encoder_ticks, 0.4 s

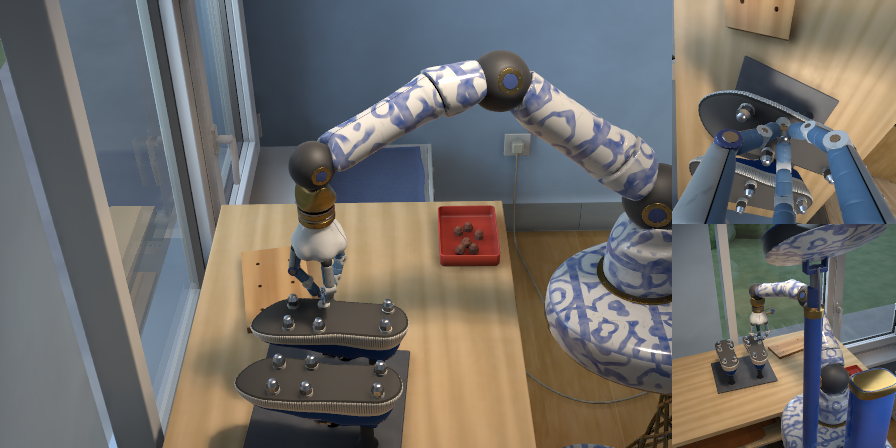R joints 11 47 38 70 -28 73 -144, 616 100 190, 0 0 -100, -99 17 0, 12, tips 0 -14 146, 11 8 146, -13 7 146. Torso joints 588. Base. Camera 473 1354 1278, 7 -80 -60, -100 -5 -6
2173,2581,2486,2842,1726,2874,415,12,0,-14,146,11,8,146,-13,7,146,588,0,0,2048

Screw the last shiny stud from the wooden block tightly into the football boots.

2183,2594,2502,2856,1705,2857,429,0,0,-2,140,-3,-1,138,1,-1,137,588,0,0,2048
